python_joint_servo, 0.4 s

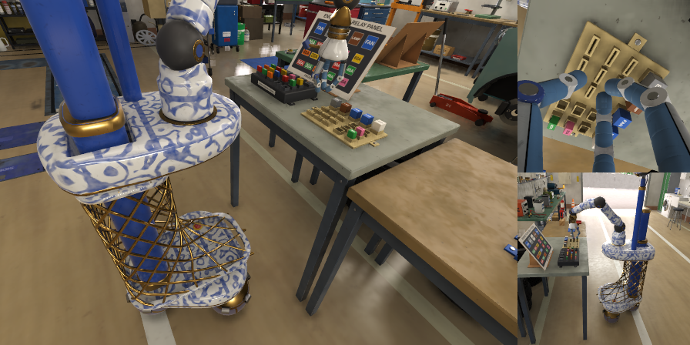R joints -36 41 -63 103 42 63 -43, 507 -72 960, 0 1 -100, 100 1 0, 16, tips 0 -29 147, 8 5 147, -9 5 147. Torso joints 533. Base. Camera -129 -655 1254, 44 64 -63, 85 -52 7
arm.servo_j([-0.621, 0.721, -1.101, 1.792, 0.725, 1.104, -0.749])
arm.gripper.move(0.016)
arm.move_thumb(0.000, -0.029, 0.147)
arm.move_index(0.008, 0.005, 0.147)
arm.move_middle(-0.009, 0.005, 0.147)
torso.move(0.533)
base.move(0.000, 0.000, 0.000)

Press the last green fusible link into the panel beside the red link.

arm.servo_j([-0.354, 0.756, -1.061, 1.711, 0.724, 1.125, -0.937])
arm.move_middle(-0.008, 0.005, 0.147)
